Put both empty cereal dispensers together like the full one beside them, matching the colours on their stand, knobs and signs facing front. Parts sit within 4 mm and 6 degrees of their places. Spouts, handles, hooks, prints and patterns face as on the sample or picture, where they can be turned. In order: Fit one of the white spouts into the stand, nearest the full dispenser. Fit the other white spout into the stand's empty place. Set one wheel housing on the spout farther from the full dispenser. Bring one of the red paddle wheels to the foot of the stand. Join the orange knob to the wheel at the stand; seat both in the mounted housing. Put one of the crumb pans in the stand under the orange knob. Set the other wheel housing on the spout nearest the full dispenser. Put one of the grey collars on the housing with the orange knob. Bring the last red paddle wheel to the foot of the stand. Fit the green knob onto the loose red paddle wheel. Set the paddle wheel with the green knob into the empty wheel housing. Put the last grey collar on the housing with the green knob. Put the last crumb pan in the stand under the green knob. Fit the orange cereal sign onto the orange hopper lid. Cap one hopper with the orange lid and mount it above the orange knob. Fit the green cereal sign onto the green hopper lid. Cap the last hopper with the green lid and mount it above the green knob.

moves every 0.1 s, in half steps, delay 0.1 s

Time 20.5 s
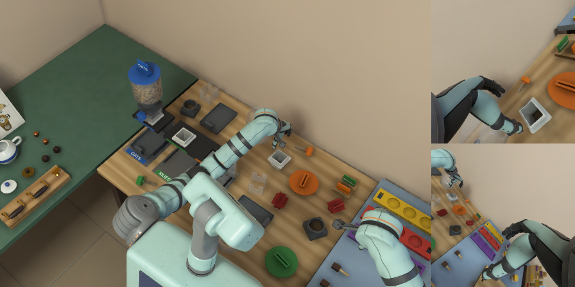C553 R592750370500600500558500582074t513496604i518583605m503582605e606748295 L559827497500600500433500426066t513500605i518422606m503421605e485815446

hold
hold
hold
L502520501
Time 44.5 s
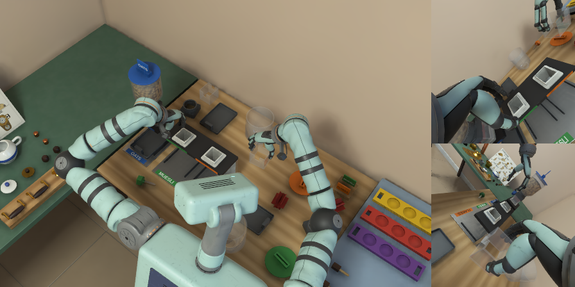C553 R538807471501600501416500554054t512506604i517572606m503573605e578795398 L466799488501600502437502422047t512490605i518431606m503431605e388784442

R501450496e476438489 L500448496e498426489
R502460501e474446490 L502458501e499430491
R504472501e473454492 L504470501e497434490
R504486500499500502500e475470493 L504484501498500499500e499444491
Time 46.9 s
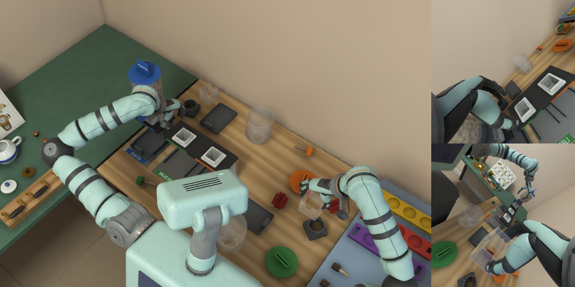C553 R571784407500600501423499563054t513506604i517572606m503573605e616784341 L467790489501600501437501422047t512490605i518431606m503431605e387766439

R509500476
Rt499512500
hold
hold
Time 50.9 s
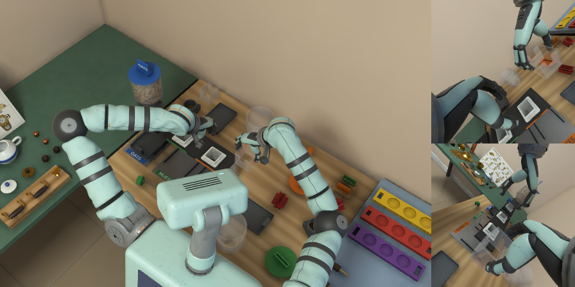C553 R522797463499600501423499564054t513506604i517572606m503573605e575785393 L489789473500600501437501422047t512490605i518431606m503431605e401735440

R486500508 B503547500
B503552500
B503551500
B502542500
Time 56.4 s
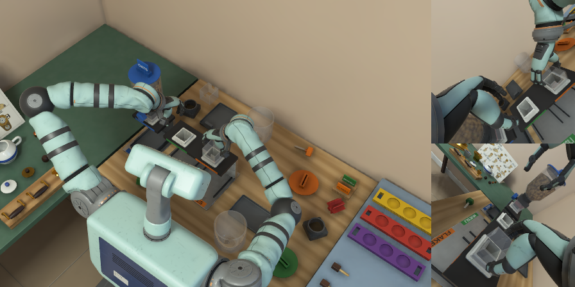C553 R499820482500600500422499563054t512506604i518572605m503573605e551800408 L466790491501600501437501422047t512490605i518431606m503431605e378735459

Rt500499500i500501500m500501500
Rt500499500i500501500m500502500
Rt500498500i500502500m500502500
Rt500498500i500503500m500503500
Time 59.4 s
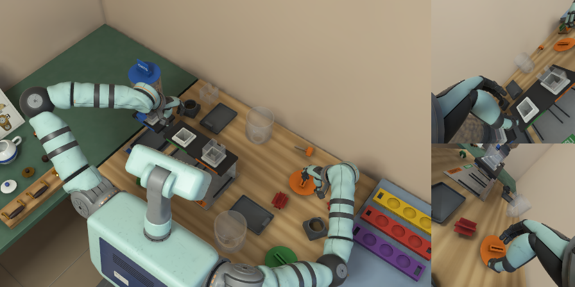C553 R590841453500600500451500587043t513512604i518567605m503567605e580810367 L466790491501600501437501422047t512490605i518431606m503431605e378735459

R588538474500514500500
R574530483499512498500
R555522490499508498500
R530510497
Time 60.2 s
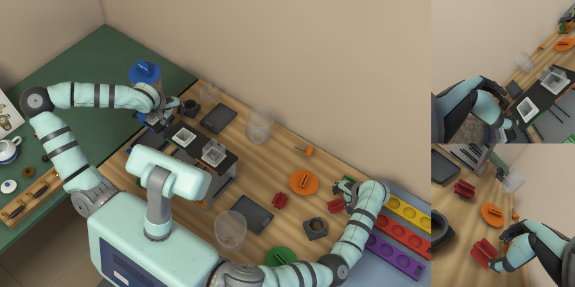C553 R608849449500600500459500591043t513512604i518567605m503567605e580809368 L466790491501600501437501422047t512490605i518431606m503431605e378735459

hold
R498496501
R496496502
hold
R497496499
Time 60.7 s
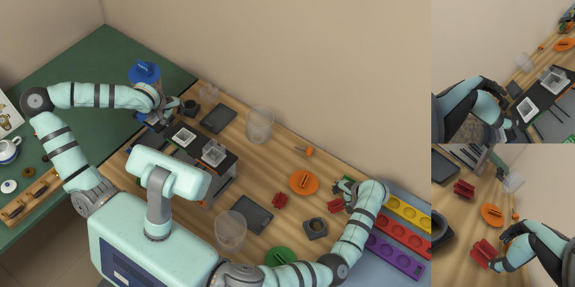C553 R608849450500600500459500591043t513512604i518567605m503567605e580809369 L466790491501600501437501422047t512490605i518431606m503431605e378735459

hold
hold
R497518499
R498540501500502500500
R500540500
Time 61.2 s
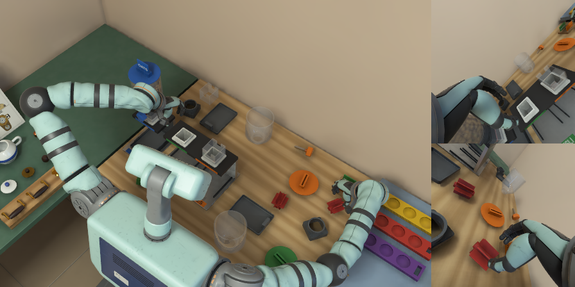C553 R608852450500600500460500591043t513512604i518567605m503567605e579811370 L466790491501600501437501422047t512490605i518431606m503431605e378735459

R499532498
R496516497
hold
hold
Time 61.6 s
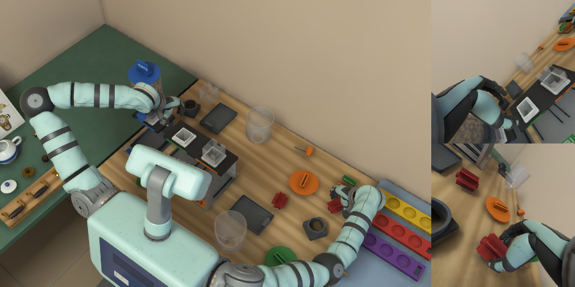C553 R608858450500600500460500592043t513512604i518567605m503567605e578812370 L466790491501600501437501422047t512490605i518431606m503431605e378735459

R499496498t500503500i500497500m500497500
Rt500505500i500495500m500495500
Rm500495500
Rt500504500i500495500m500495500
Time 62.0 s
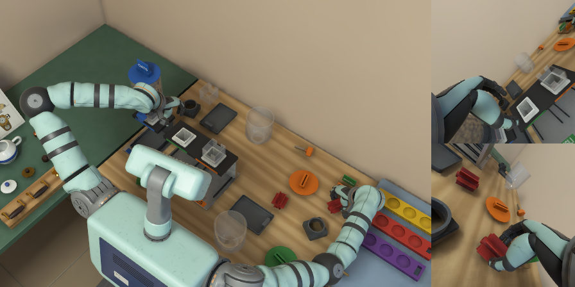C553 R608859450500600500460500592035t513516604i518563605m503563605e578812371 L466790491501600501437501422047t512490605i518431606m503431605e378735459

Rt500504500i500496500m500495500
Rt500504500i500496500m500495500
Rt500504500i500496500m500494500
Rt500504500i500496500m500495500
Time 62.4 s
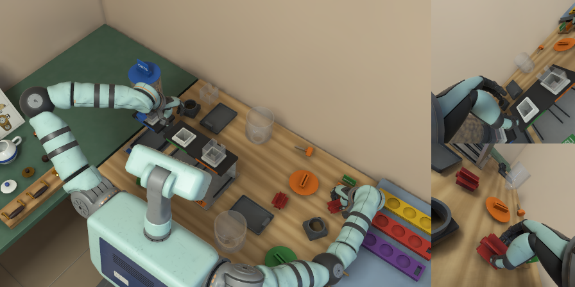C553 R608858450500600500460500592024t513520604i518557605m503556606e578812371 L466790491501600501437501422047t512490605i518431606m503431605e378735459

Rt500504500i500496500m500494500
Rt500504500i500496500m500494500
Rt500504500i500495500m500494500
Rt500504500i500495500m500494500
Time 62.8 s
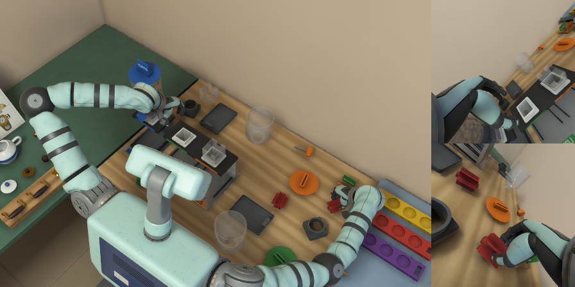C553 R608858450500600500460500592016t513524605i518553605m503550606e578812371 L466790491501600501437501422047t512490605i518431606m503431605e378735459

Rt499500500i500495500m500499499
Rt500501500i500498500m500498499
Rt500509497i500496498m500496498
Rt502518495i500492497m500493498
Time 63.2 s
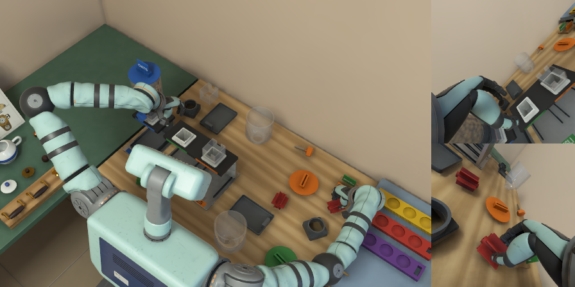C553 R608858450500600500460500592014t513524605i518550605m503549606e578812371 L466790491501600501437501422047t512490605i518431606m503431605e378735459

Rt502523492i499489495m501492496
Rt502520493i499488495m501492496
Rm501491496
hold
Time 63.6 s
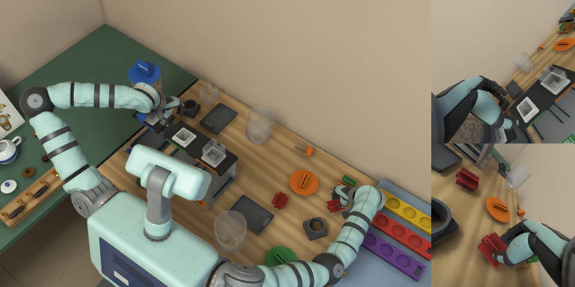C553 R608858450500600500460500592010t514527604i517550605m504549606e578812371 L466790491501600501437501422047t512490605i518431606m503431605e378735459

Ri500487495
R498492496
R496468496
R490438494
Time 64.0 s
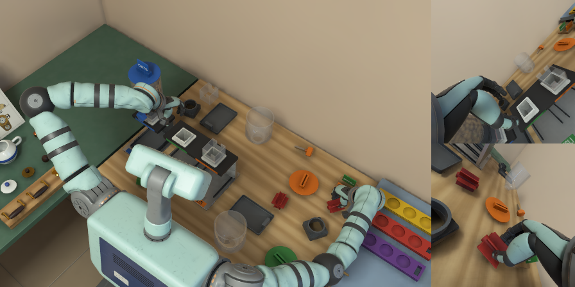C553 R608856450500600500460500592010t514527604i518550605m504549606e578812370 L466790491501600501437501422047t512490605i518431606m503431605e378735459

R481414489
R472400485
R464390482
R458388483
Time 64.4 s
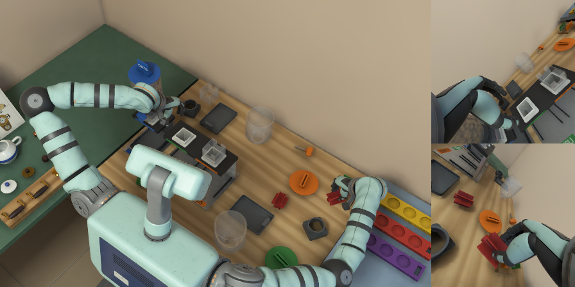C553 R602835447500600500460500592010t514527604i518550605m504549606e583806362 L466790491501600501437501422047t512490605i518431606m503431605e378735459

R454388483
R449388483
R446390482
R444392481
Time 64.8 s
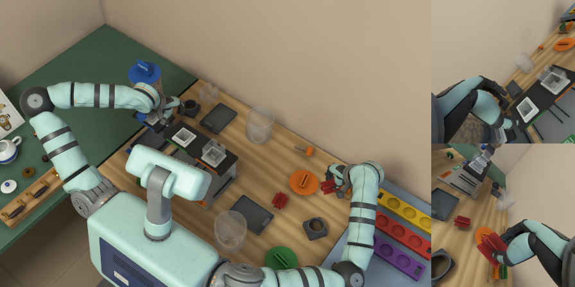C553 R591811444501600500460500592010t514527604i518550605m504549606e588795358 L466790491501600501437501422047t512490605i518431606m503431605e378735459

R442392482
R441392485
R439392485
R439394485
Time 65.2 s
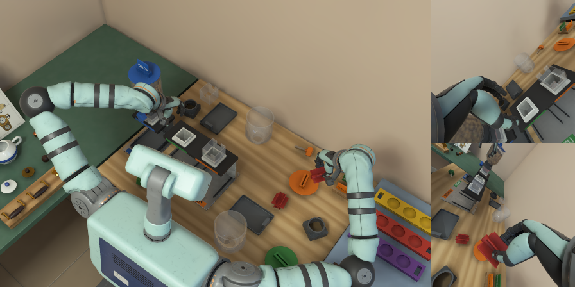C553 R578788440500600500460500592010t514527604i518550605m504549606e590781358 L466790491501600501437501422047t512490605i518431606m503431605e378735459

R437394486
R436394487e493436526
R436396487
R434400488
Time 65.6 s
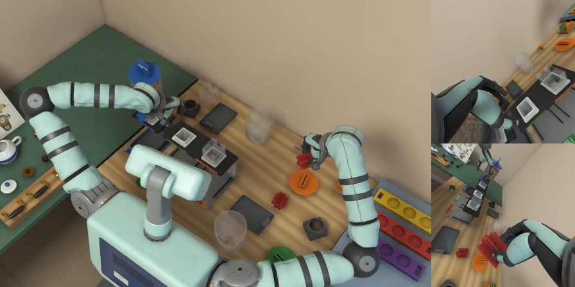C553 R564765438500600500460500592010t514527604i518550605m504549606e589766362 L466790491501600501437501422047t512490605i518431606m503431605e378735459

R434408488t500518494
R436420487
R440438487
R447456488
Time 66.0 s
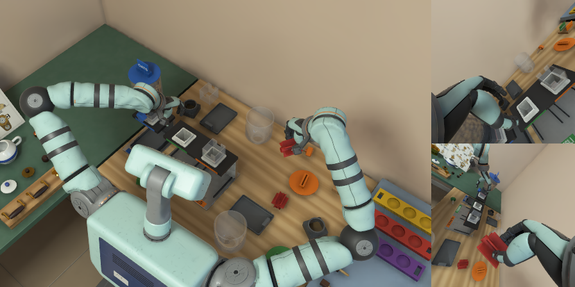C553 R549747435500600500460501592010t514527604i518550605m504549606e585752366 L466790491501600501437501422047t512490605i518431606m503431605e378735459

R470476493
hold
R501498497
hold
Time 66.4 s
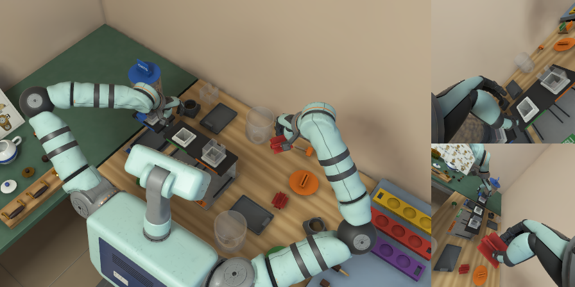C553 R546745435500600500460500592010t514527604i518550605m504549606e584749367 L466790491501600501437501422047t512490605i518431606m503431605e378735459

hold
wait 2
R500498496
hold
hold
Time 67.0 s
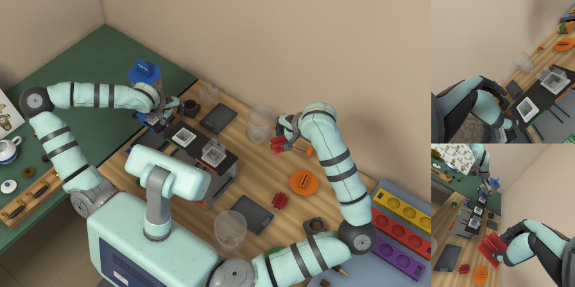C553 R546745434500600500460500592010t514527604i518550605m504549606e584749366 L466790491501600501437501422047t512490605i518431606m503431605e378735459

hold
B500496500
B499485500
B498470500
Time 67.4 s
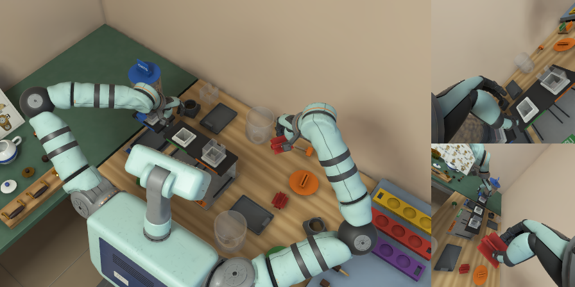C553 R548745433500600499460501592010t514527604i518550605m504549606e586749365 L468791490502600500437501422047t512490605i518431606m503431605e380735457

B497457499
R514498484 B497449499
B497447499
B497452500
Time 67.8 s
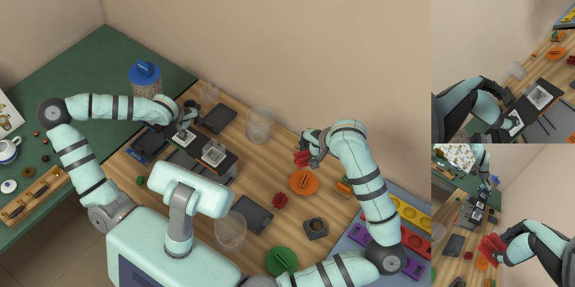C553 R567745418499600500460500592010t514527604i518550605m504549606e603750350 L486790475501600501437501423047t512490605i518431606m503431605e397734444

B498461500
B498474500
hold
hold
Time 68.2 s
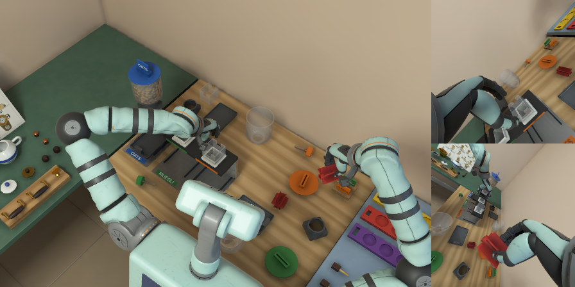C553 R576745410499600500460500592010t514527604i518550605m504549606e612749344 L496790468500600501437501422047t512490605i518431606m503431605e406735436

hold
hold
Rt502518494m500490495
hold
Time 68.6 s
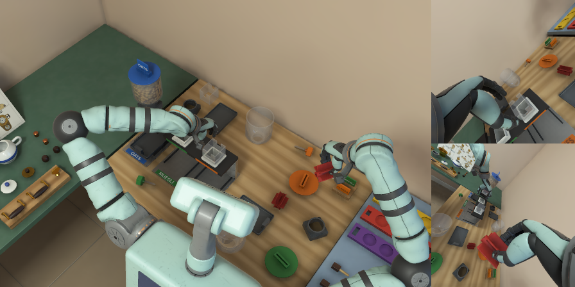C553 R574745412500600500460500592010t514527604i518550605m504549606e611749344 L494790469501600500437501423047t512490605i518431606m503431605e406735436

hold
hold
hold
hold
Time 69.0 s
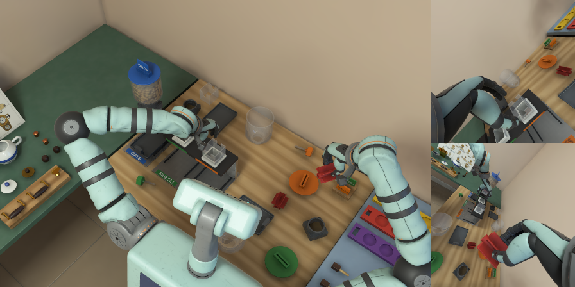C553 R574745412500600500460500592010t514527604i518550605m504549606e612749343 L494790468501600501437501423047t512490605i518431606m503431605e406735436

R499498498 L499498498
R502510499e502504495 L501510497e510498497
R503530501498500501500e506514490 L502530499498500501500e514508493
R504544503e510530493 L503544501e513526496
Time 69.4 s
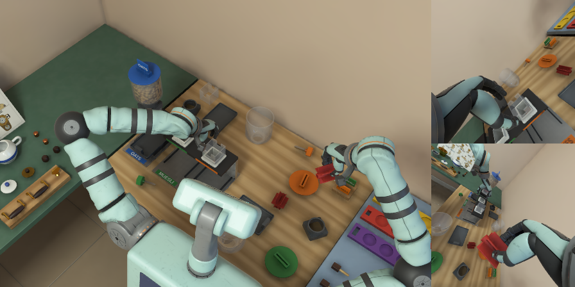C553 R574749412499600499460501592010t514527604i518550605m504549606e612751342 L494794469501600500437500423047t512490605i518431606m503431605e407735436

R504550503e512540496 L503548501e509538500
R500544500e513540498 L500544500e506538499
R497536495e510538502 L496536496e504540498
R495524489e507534505 L495524494e500540496
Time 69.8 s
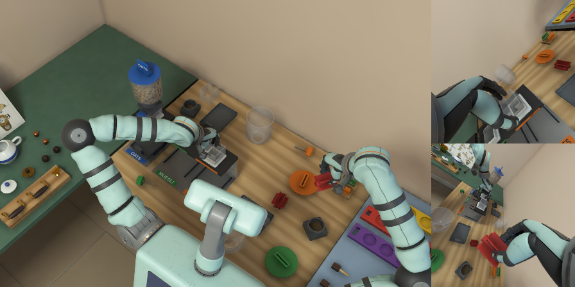C553 R575760413499600499460501592010t514527604i518550605m504549606e615759341 L495805469501600500437500422047t512490605i518431606m503431605e408745435

R493510490502500499500e504524507 L496510493502500499500e501530488
R494496492 L496496493e504506485
hold
hold
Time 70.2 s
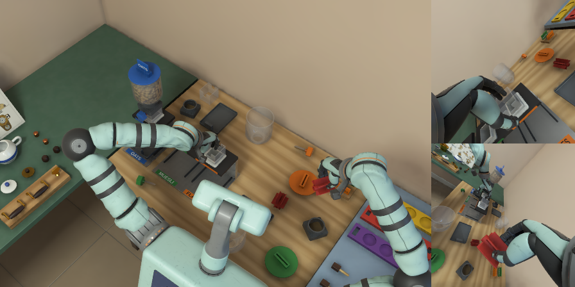C553 R574761411500600500460500592010t514527604i518550605m504549606e615762342 L494806468501600500437501422047t512490605i518431606m503431605e407748433

L496498497
hold
Li500499500
Lt500504500i499494500m500507498
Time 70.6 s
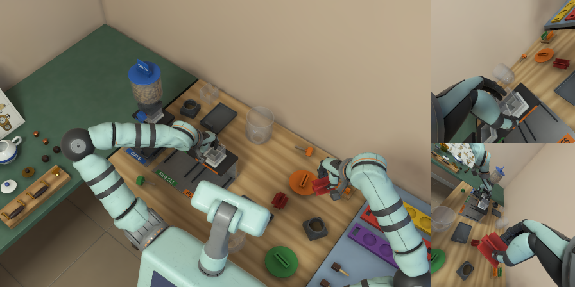C553 R574761412500600499460500592010t514527604i518550605m504549606e615762342 L494806468501600500437501422047t512490605i518431606m503431605e407748433

Lt500511500i497487500m501522485
Lt501514500i496486499m501530469
Lt501515499i496488499m501524465
Lt500511499m501511473
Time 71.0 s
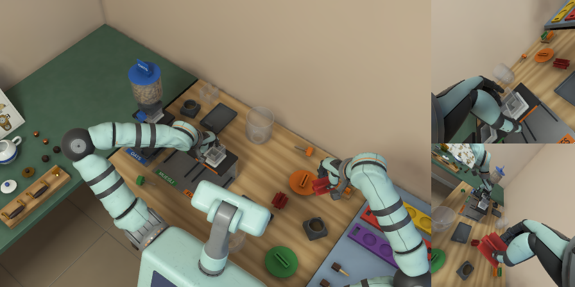C553 R574761411500600500460500592010t514527604i518550605m504549606e615762342 L494806468501600500437501422053t513504605i514416605m504461577e407748433

Li499495499
Lm501500494
hold
L497496499t500501500
L497490508503498496500m500500499
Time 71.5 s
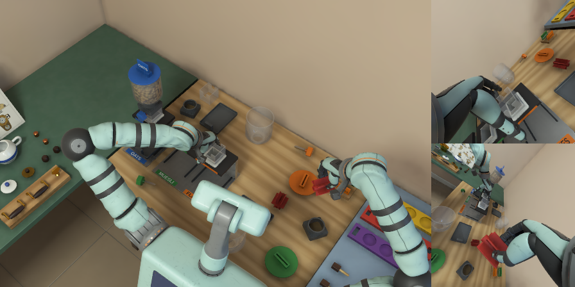C553 R574761412500600499460500592010t514527604i518550605m504549606e615762342 L494806468501600500437501422060t513510603i513411604m506463563e407748433

L497480526504494489500
L495470547502488481500e479534522
L490464565503484474500e472554534
L487462585503482470500e473568540
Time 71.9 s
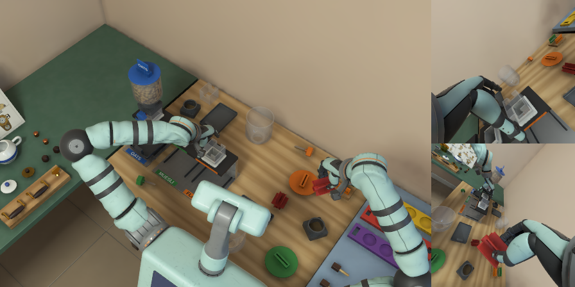C553 R574761411499600500460500592010t514527604i518550605m504549606e615762342 L494801477512599502443509419061t513511603i513411604m505463562e403756437

L485468599500478469500e480582550
L491482607497476468500e493596566
L505498612495476467500e513606574
L524520611492478471500e539606581
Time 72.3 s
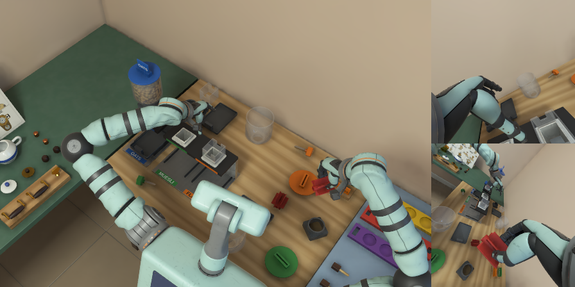C553 R574761412500600500460500592010t514527604i518550605m504549606e615762342 L493796500535593504460519410061t513511603i513411604m505463562e401775450

Rt500517494 L557538599489482479500e570604586
L593552583489486488500e604594587
L632556561494492496500e637574581
L660550534498496505500e655548563
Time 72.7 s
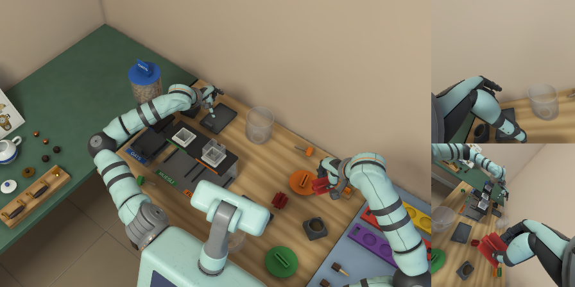C553 R574761412500600499460500592010t514527604i518550605m504549606e615762342 L509806521547588500473514405061t513511603i513411604m505463562e422794468

L677536505505500511500e671522546
L683514477515502517500e675498524
L677498456522504521500e674482502
L663478445530504520500e664468483
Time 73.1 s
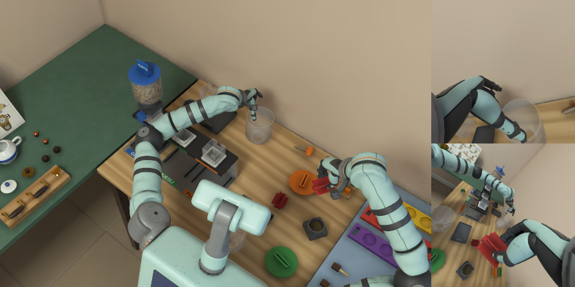C553 R574761412500600499460500592010t514527604i518550605m504549606e615762342 L548813521538593504471516406061t513511603i513411604m505463562e460795474

L643464437537504520500e647460466
L620454435538504517500e628458456
L597448440536502513500e607460450
L574452447531502509500e582468454
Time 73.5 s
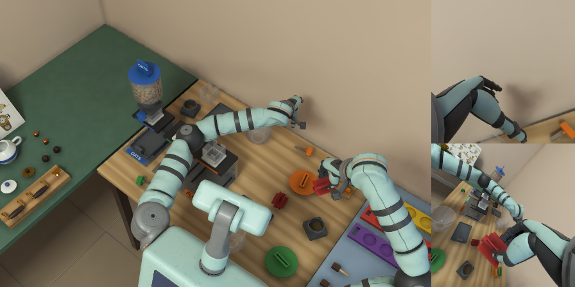C553 R575761411500600499460500592010t514527604i518550605m504549606e615762342 L577806509524593527464534413061t513511603i513411604m505463562e487785465

L550460457526502507500e560480463
L529470472518500504500e540488473
L512484487509500500500e520494486
L500494496
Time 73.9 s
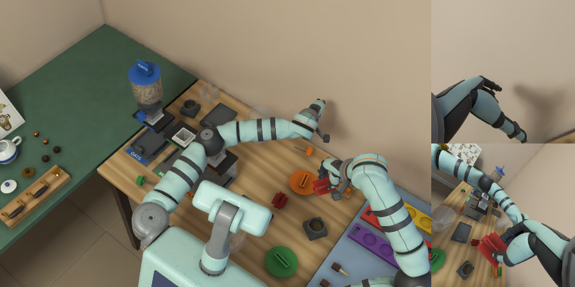C553 R575761411499600499460500592010t514527604i518550605m504549606e615762342 L588798502520589542462546420061t513511603i513411604m505463562e495781459

hold
hold
hold
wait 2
L493496499
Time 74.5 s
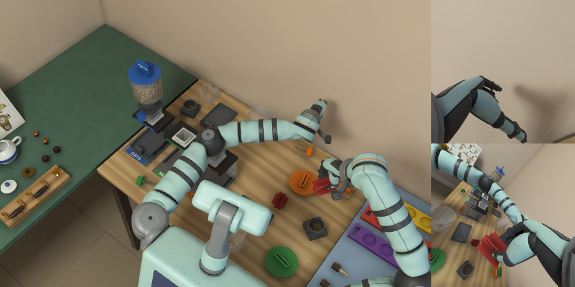C553 R575761411499600499460500592010t514527604i518550605m504549606e615762342 L588798502520588542462547420061t513511603i513411604m505463562e495781459

hold
hold
hold
L508510476t500490501i499505501
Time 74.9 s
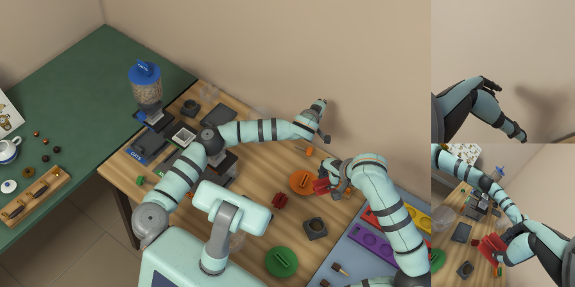C553 R575761411499600499460500592010t514527604i518550605m504549606e615762342 L588798502520588542462547420061t513511603i513411604m505463562e495781460

L517524449t500485501i499511501
L513524424t500485501i500511501
L509524406t500488500i500513500
L508548413t500495500i500505500e521524487
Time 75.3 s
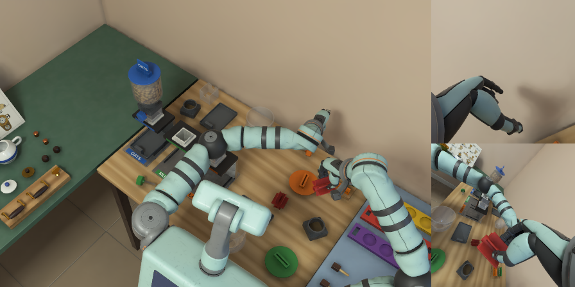C553 R575761411499600499460500592010t514527604i518550605m504549606e615762342 L591803489520588542462547420041t513496605i513422605m505463562e498784458

L509580437t500496500i500505500e525538487
L511602477t500497500e520552490
L509608513t500493500i500506500m500500499e513558494
L498604541t500501500i500501500m499500500e502554499
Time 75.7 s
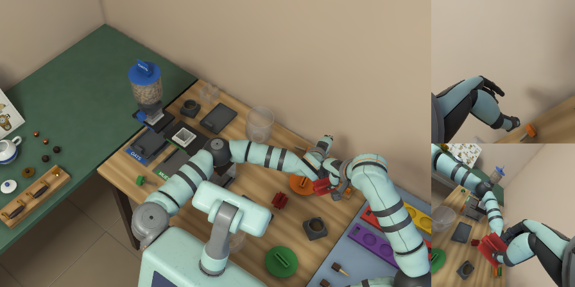C553 R575761411499600500460500592010t514527604i518550605m504549606e615762342 L594823479520588543462547420032t513491605i513429605m505463562e502794456

L489594557t500496500i500507500m500500499e493548504
L480574566t500502500i500499500m500500501e486538507
L472558568i500499500e483530511
L471540562
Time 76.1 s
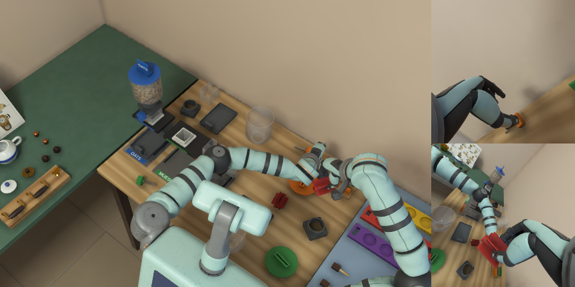C553 R575761411500600500460500592010t514527604i518550605m504549606e615762342 L591844495520588542462547420029t513489605i513432605m505463562e498802458

L474526551i500499500
L483510529
hold
hold
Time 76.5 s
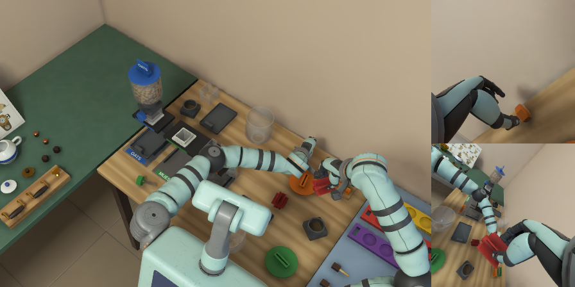C553 R575761412499600499460500592010t514527604i518550605m504549606e615762342 L587848502520588542462547420030t513490605i513431605m505463563e496804460

hold
hold
hold
Le509492496
Le513476495
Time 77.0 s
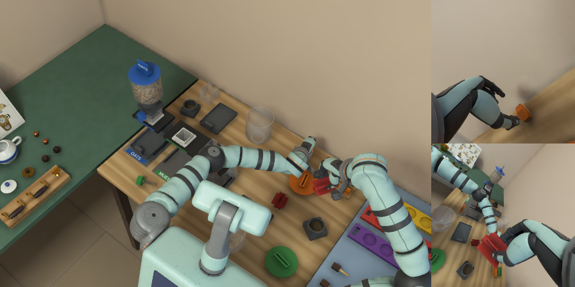C553 R575761411499600499460500592010t514527604i518550605m504549606e615762342 L587848502520588542462547420030t513490605i513431605m505463563e496803460

Le514468493
Le518468491
Le515474490
hold
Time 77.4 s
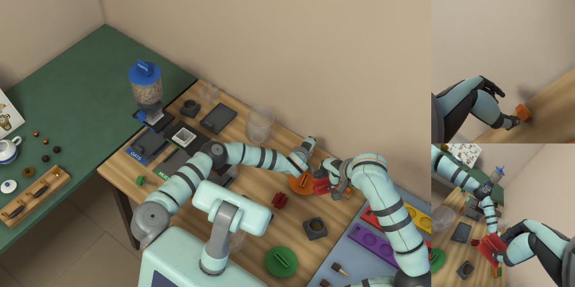C553 R575761411499600499460500592010t514527604i518550605m504549606e615762342 L587848502520588543462547420030t513490605i513431605m505463563e498796459

hold
hold
L501516511
L505536520
